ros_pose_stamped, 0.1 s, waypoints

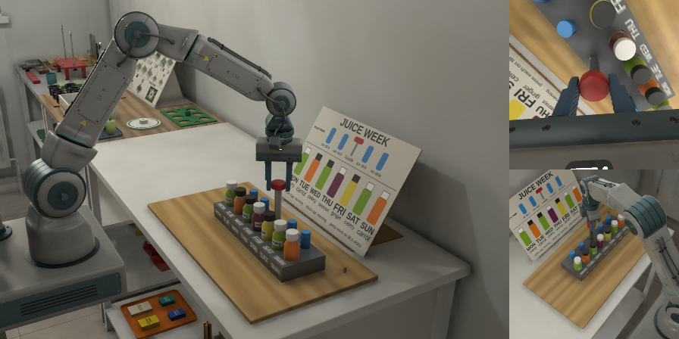R 572 -120 1000, 1 1 -100, -83 55 0, 37. Base. Camera -107 -1207 1576, 45 80 -38, 87 -49 1
pose: {position: {x: 0.5723, y: -0.1200, z: 0.9998}, orientation: {x: -0.472, y: 0.882, z: 0.001, w: 0.006}}
gripper: {position: 0.0368}
base: {forward: 0.0000, left: 0.0000, turn_left: 0.000}

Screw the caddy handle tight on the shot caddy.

pose: {position: {x: 0.5726, y: -0.1200, z: 1.0037}, orientation: {x: -0.160, y: 0.987, z: 0.000, w: 0.005}}
gripper: {position: 0.0309}
base: {forward: -0.0001, left: 0.0000, turn_left: 0.000}
